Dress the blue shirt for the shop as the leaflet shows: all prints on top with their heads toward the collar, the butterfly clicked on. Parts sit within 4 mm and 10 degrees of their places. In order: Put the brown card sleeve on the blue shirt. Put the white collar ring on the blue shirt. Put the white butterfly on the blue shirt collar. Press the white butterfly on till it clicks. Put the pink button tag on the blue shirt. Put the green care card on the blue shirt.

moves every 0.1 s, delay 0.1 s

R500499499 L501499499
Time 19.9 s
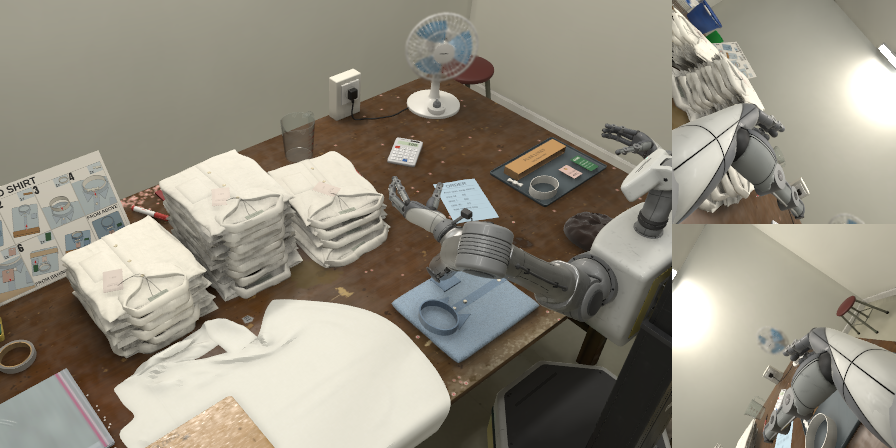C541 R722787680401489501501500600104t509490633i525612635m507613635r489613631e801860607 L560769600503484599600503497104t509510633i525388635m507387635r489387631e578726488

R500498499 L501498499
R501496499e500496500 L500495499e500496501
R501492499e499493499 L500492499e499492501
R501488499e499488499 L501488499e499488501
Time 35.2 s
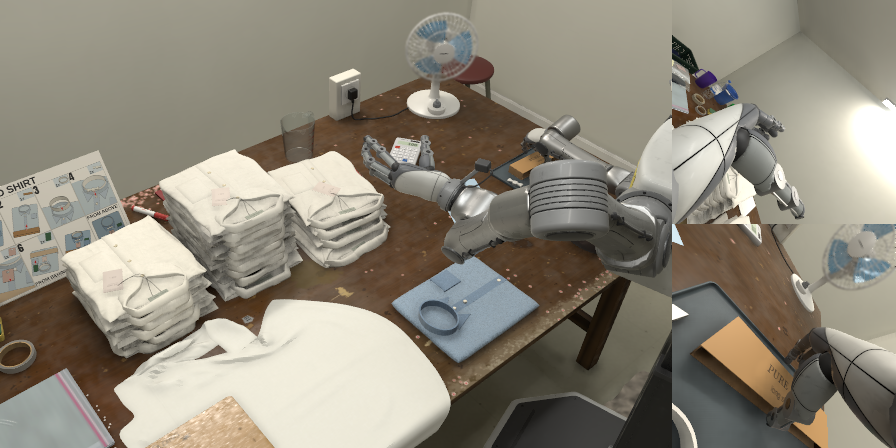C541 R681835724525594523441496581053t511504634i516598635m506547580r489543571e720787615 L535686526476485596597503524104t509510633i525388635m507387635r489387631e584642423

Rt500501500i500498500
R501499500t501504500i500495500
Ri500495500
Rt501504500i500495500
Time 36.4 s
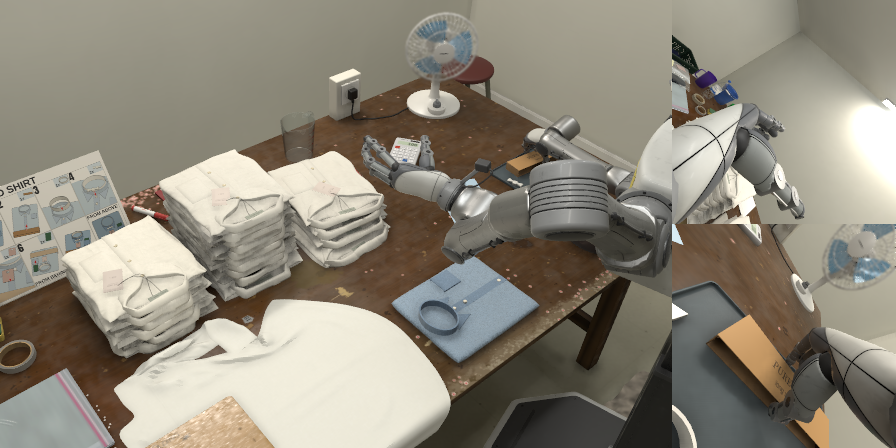C541 R681835724525594523441496581036t512513634i516583635m506547580r489543571e720787615 L535686526476485596597503524104t509510633i525388635m507387635r489387631e584642423

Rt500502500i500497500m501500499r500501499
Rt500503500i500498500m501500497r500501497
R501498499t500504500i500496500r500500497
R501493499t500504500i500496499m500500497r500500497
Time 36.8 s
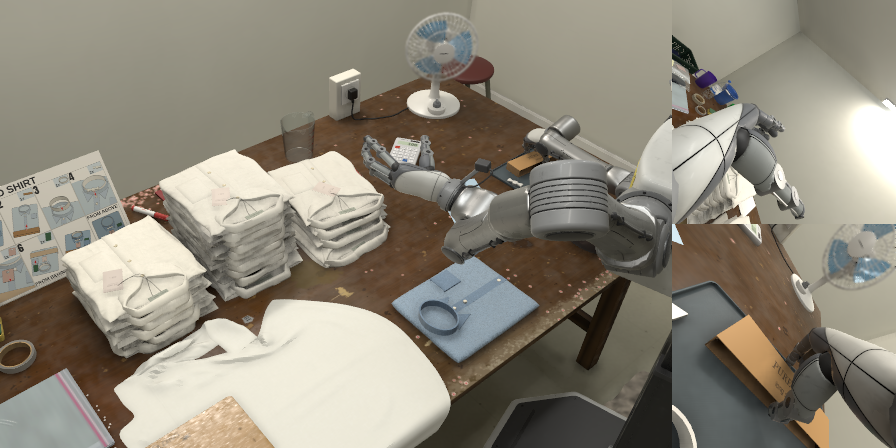C541 R681836724525594523441496581035t512513634i516581636m507547579r489544570e720787615 L535686526476485596597503524104t509510633i525388635m507387635r489387631e584642423

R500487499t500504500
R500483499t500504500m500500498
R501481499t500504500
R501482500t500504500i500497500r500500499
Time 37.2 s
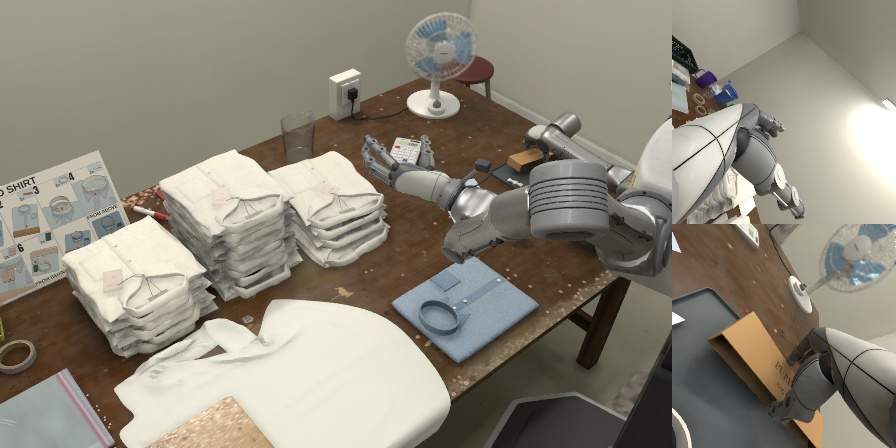C541 R681831724525594523441496581033t513514634i516580635m507547576r489544567e721787615 L535686526476484596597503524104t509510633i525388635m507387635r489387631e584642423

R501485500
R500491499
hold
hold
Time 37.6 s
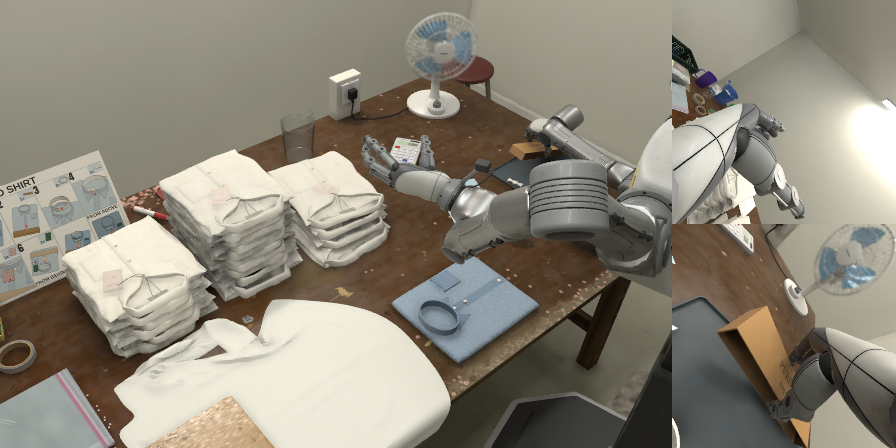C541 R681825724525594523441496581032t513515634i516579635m507547575r489544566e722786616 L535686526476484596597503524104t509510633i525388635m507387635r489387631e584642423

Rt499504500i500497500
Rt499504500
Rt499504500
R501497500t499503500i501496500
R501488500t499503499
R501476499t499504499
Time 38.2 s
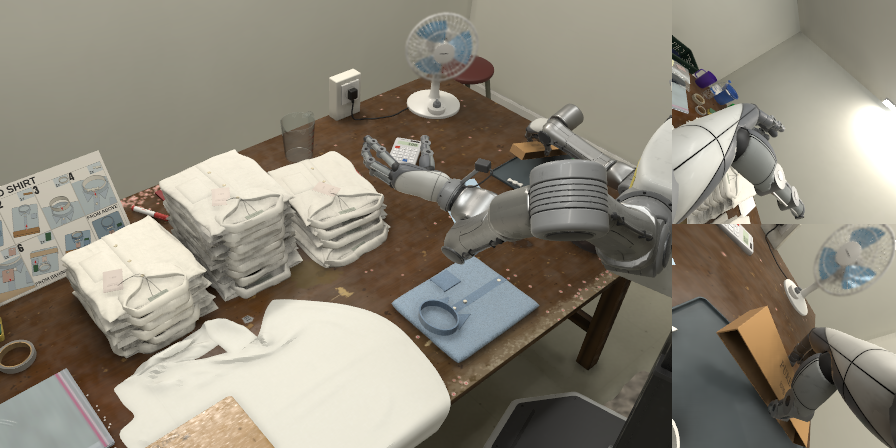C541 R681825724525594523441496581032t513515634i516578635m507547575r489544566e722786616 L535686526476485596597503524104t509510633i525388635m507387635r489387631e584642423

R501469499t499504499i500497499
R501466500t499505500i500496500
R500471500t499504500i500497500
R500478499t499503500
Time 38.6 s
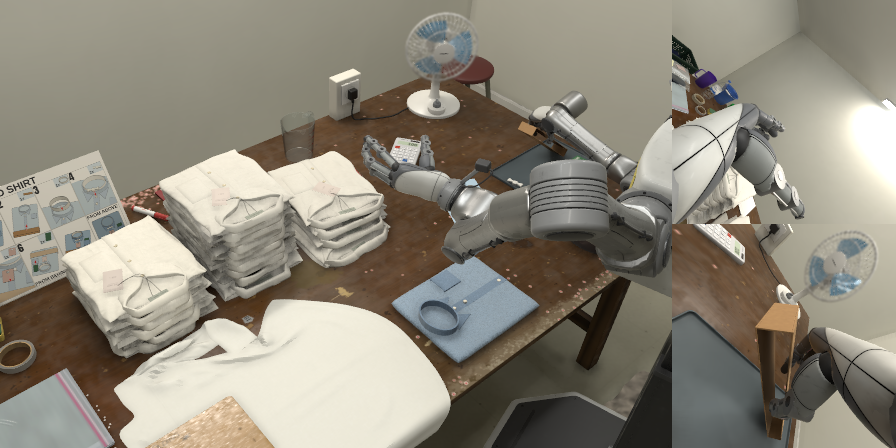C541 R681812724525594523441496581028t513518634i517576635m507547575r489544566e724784618 L535686526476484596597503524104t509510633i525388635m507387635r489387631e584642423

R500487500t499504499i500496499
Rt499504499
R501499499t498504500
Rt498503500
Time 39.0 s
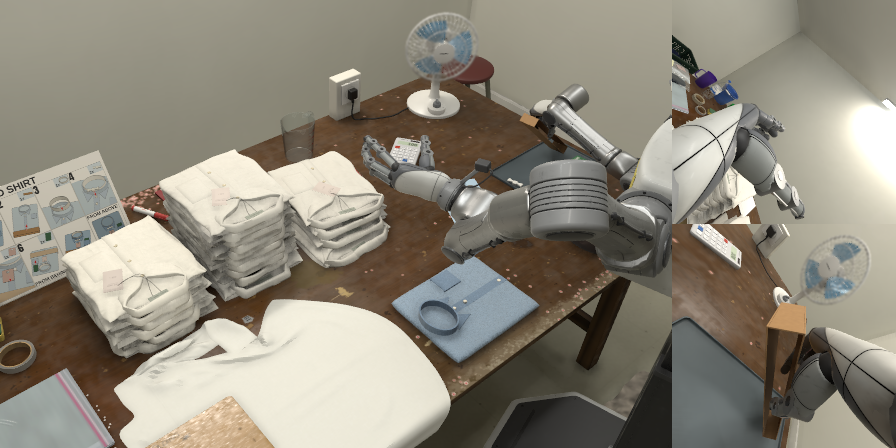C541 R681808724525594523441496581026t514520633i517575635m507547575r489544566e724783620 L535686526476485596597503524104t509510633i525388635m507387635r489387631e584642423

Rt498503500 B500501499
Rt498503500 B501505490
R500499499t498503500 B502512474
Rt498503500 B504520456
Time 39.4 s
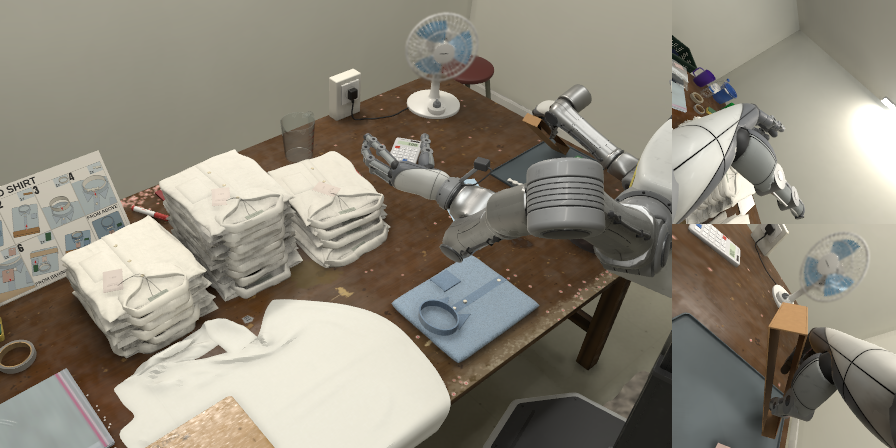C541 R685808724526594522443496582026t513519634i517575635m507547575r489544566e725783619 L535686529478485596597504522104t509510633i525388635m507387635r489387631e583642423

Rt498503500 B505526444
Rt498503500 B506529439
Rt498504499 B506528440
Rt498504499 B505523449
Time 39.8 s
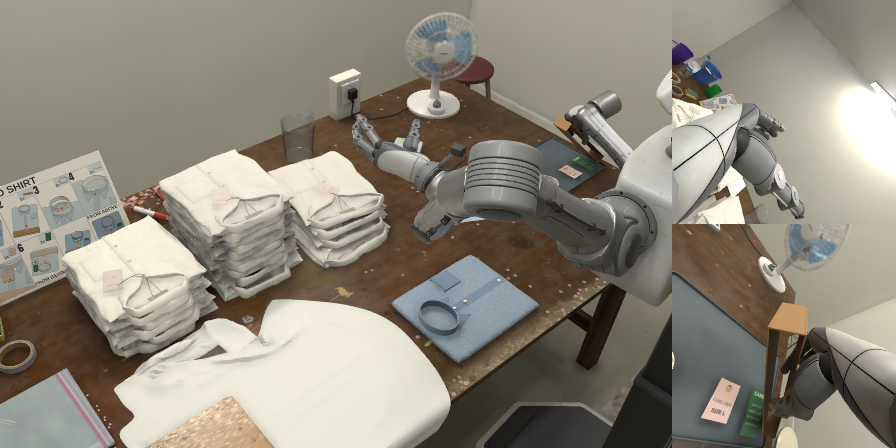C541 R712808714529594518457496590026t513519634i517575635m507547575r489544566e734783606 L531686546494484599600503506104t509510633i525388635m507387635r489387631e563643434

Rt498503499 B503516463
Rt498503500 B501508481
Rt498503500
Rt498503500
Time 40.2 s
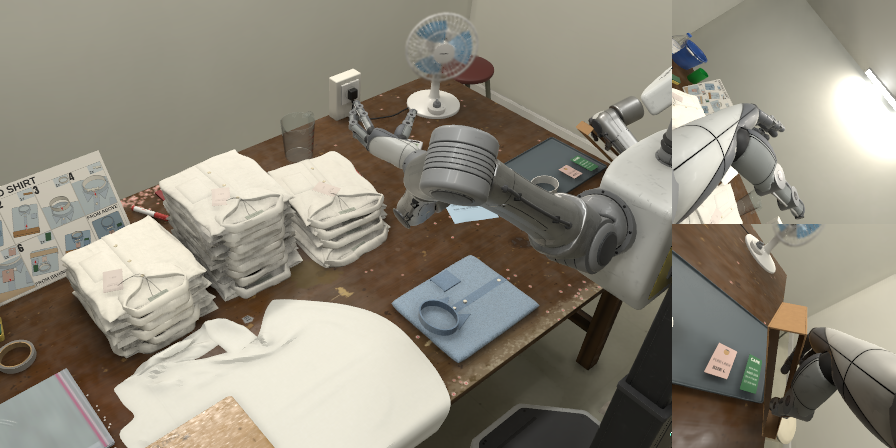C541 R726808707531594515466496594026t513519634i517575635m507547575r489544566e739783595 L531686556504484599600503497104t509510633i525388635m507387635r489387631e550642444

Rt498503500
Rt498503500
Rt498503500
Rt498504499
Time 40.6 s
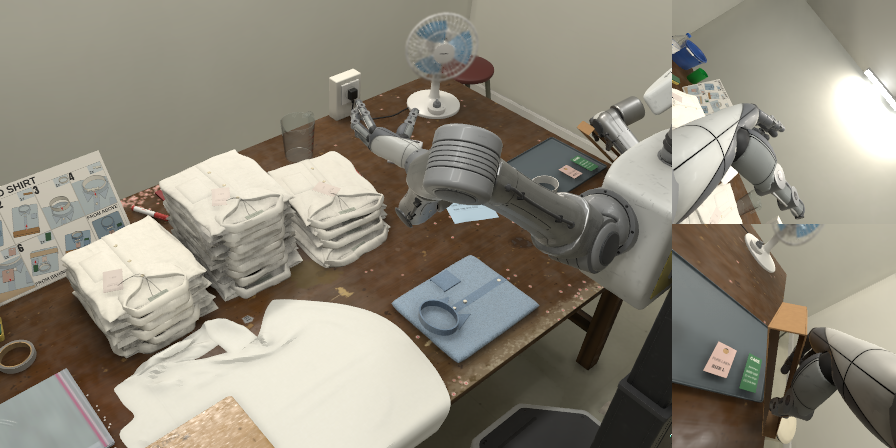C541 R726808707531594515466496594026t513519634i517575635m507547575r489544566e739783595 L532686556504485599600503497104t509510633i525388635m507387635r489387631e550642444

Rt498504499
Rt498503499
Rt498503500
Rt498503500
Rt498503500 L500500499500500499500
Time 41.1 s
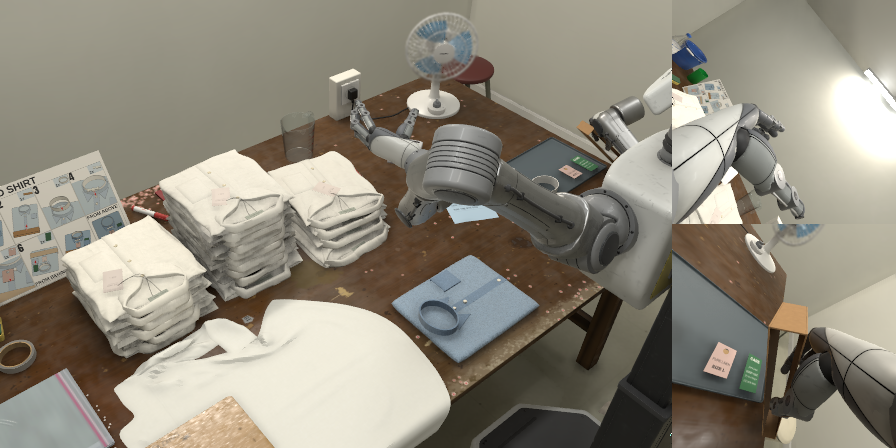C541 R726808707531594515466496594026t513519634i517575635m507547575r489544566e739783595 L532686556503485599600503497104t509510633i525388635m507387635r489387631e550642444

Rt498503500 L501501499501502497500
Rt498503500 L503502498503504493500
Rt498503500 L503504498504506489500e495510492
Rt498503499 L504506499505507485500e494512491
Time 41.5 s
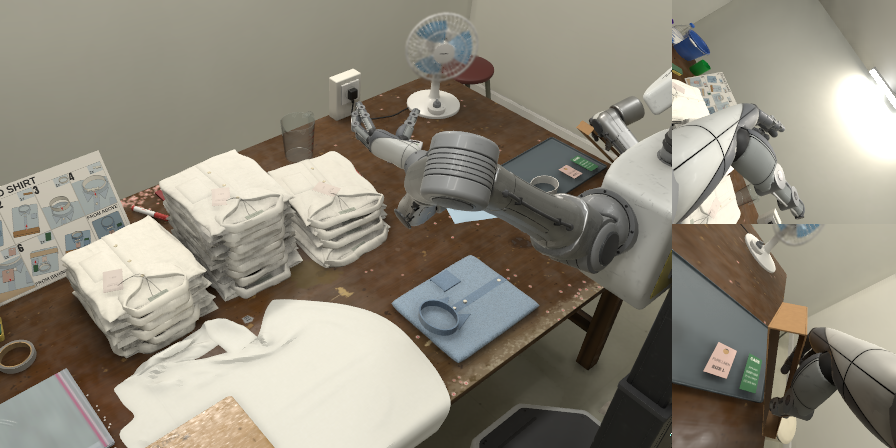C541 R726808707531594515466496594026t513519634i517575635m507547575r489544566e739783595 L532687556506481598600496493104t509510633i525388635m507387635r489387631e549644442

Rt498504499 L505508499506509482500e492518487
Rt498503499 L507510499507511478500e490523483
Rt498503500 L508512499507512474500e489527480
Rt498503500 L509515498507513471500e489532478
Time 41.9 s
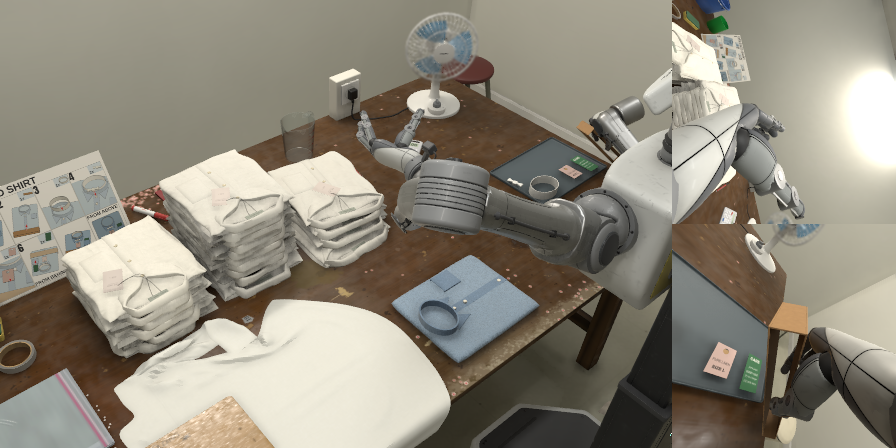C541 R726808707531594515466496594026t514520634i517575635m507547575r489544566e739783595 L535691557512469594592469478104t509510633i525388635m507387635r489387631e546652436

Rt498503500 L510517498506514468500e490537477
Rt498503500 L511520498505515465500e491542477
Rt498503500 L512523498504515463500e491547477
Rt498503500 L513527498502514462500e492552479
